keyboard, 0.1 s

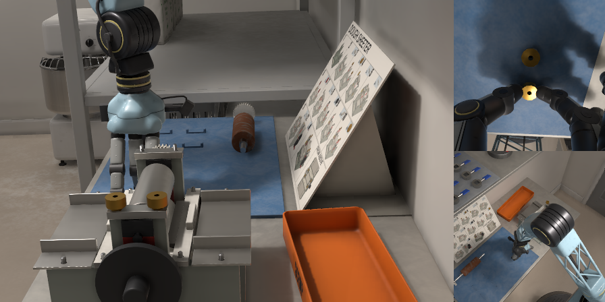R -173 467 1118, 1 100 1, -3 1 -100, 17, tips 0 -21 175, 30 105 171, 0 19 177, -30 106 172. Camera 503, -1 35 94, 100 4 0

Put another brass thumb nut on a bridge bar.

> r8 q5 x15 index 0 -2 0
